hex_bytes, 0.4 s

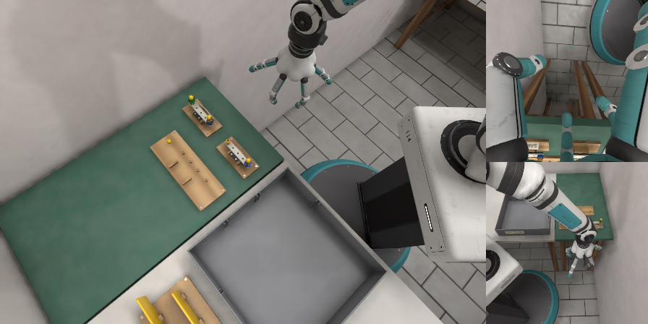R 156 633 483, 0 100 0, -17 0 -99, 100, tips 0 -58 147, 112 -37 129, 34 47 146, -34 47 147, -112 -36 129. Camera 1458, 4 93 37, 100 -4 0

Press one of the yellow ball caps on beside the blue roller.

8017FE9CD8008008005E1800800800800800800800800800800800800800800800
